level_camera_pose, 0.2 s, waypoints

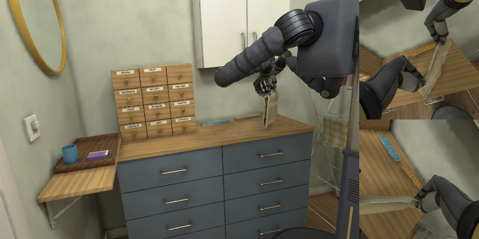R 574 231 1448, 8 99 -7, -57 10 82, 3, tips 9 29 125, 18 46 124, 3 49 126, -13 48 122, -28 49 109. L 496 228 1310, 30 95 2, 32 -8 -94, 1, tips 18 -32 125, 17 -49 125, 4 -47 123, -12 -47 121, -28 -48 109. Base. Camera 419, -2 25 97, 100 9 0
R643558612508599493443510582003t500500500i500500500m500500500r500500500l500500500 L624557578530595502532492406001t500500500i500500500m500500500r500500500l500500500 B500500500

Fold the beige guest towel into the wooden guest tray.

R643558612508599494443510581000t508526492i502490496m502493496r500499499 L624557577530596501532491406000t499476491i502513495m500501499 B500500506
